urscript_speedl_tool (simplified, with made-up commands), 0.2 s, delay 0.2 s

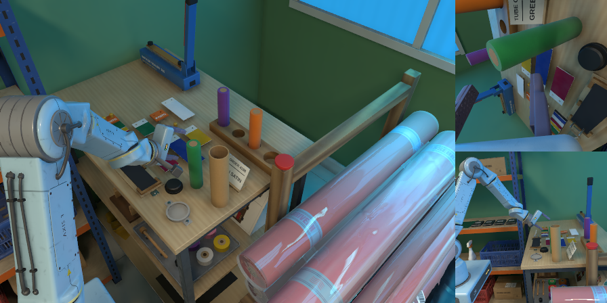R -152 744 755, 51 65 56, -29 74 -60, 66. Base. Camera 917, 0 69 72, 100 0 0

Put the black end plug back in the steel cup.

speedl(in_tool([-0.019, 0.031, 0.024, -0.22, 0.06, -0.68]), a=5)
rq_move(21)
set_base([0.000, 0.000, 0.00])
